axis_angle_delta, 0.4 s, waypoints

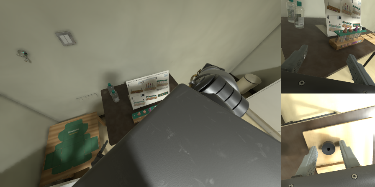R 133 -763 28, -1 1 -100, -92 38 1, 46. L 295 23 148, 47 -86 -22, -88 -48 0, 83. Base. Head -44 54. Camera 103 -51 864, 42 -40 -81, -70 -72 0

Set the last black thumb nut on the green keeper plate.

right position: 0.0 0.1 -0.2; rotation: -0.64 -0.77 -0.03 0.6; gripper: 1.7
left position: 0.0 0.0 0.0
base: 0.0 0.0 0.0
head: 0.1 0.0
